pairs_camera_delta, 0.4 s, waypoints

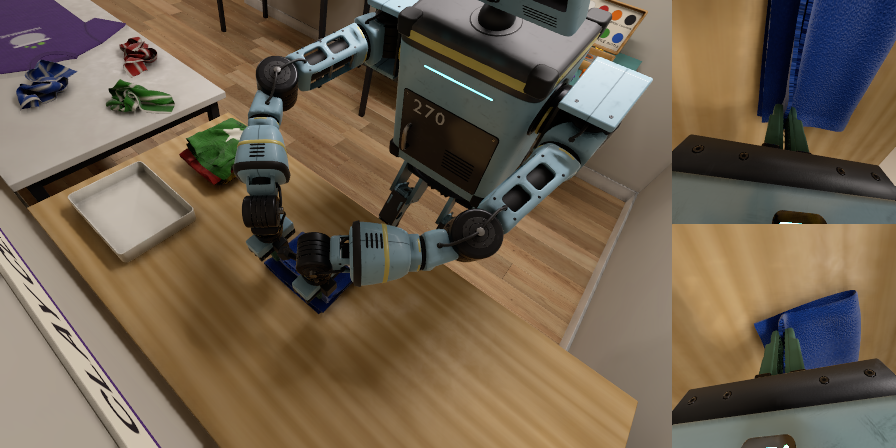R -153 80 945, 3 51 86, 69 -63 36, 5. L -39 167 888, 2 51 86, 69 -63 36, 4. Base. Camera 844, 10 -62 -78

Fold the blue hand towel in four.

R: position x=-7 y=+12 z=+2 rotation rx=-0.5 ry=-0.2 rz=+0.1 grip=+1 | L: position x=-5 y=+9 z=+5 rotation rx=-0.1 ry=-0.3 rz=+0.2 grip=-4 | base forward=+0 left=+0 turn_left=+0.0
